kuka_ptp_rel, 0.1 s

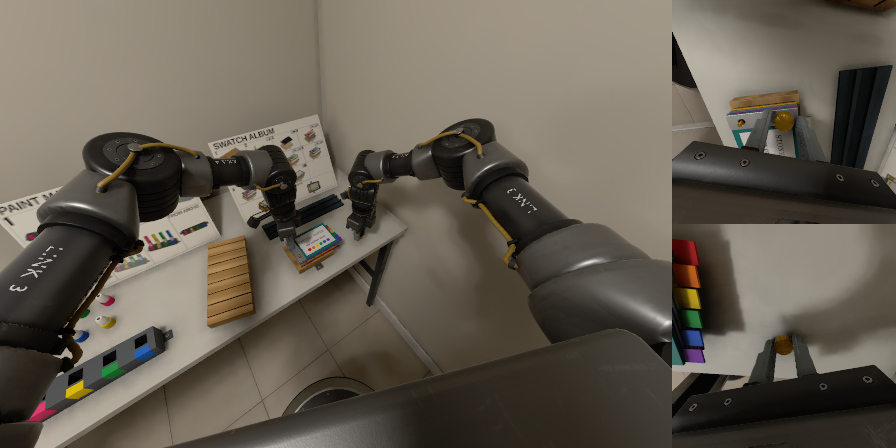R joints 89 15 -124 69 -58 10 -73, 603 -202 815, 0 -1 -100, 66 -75 0, 24. L joints 93 -3 -119 66 -64 14 -105, 583 38 870, 0 0 -100, 100 5 0, 34. Torso joints 755. Base. Head -12 49. Camera 127 -16 1448, 65 -13 -75, -20 -98 0

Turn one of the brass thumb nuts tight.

R: GRIP(18.2)
L: PTP_REL {A1 -1.06, A2 0.48, A3 2.55, A4 -0.45, A5 -2.04, A6 -1.79, A7 10.40}
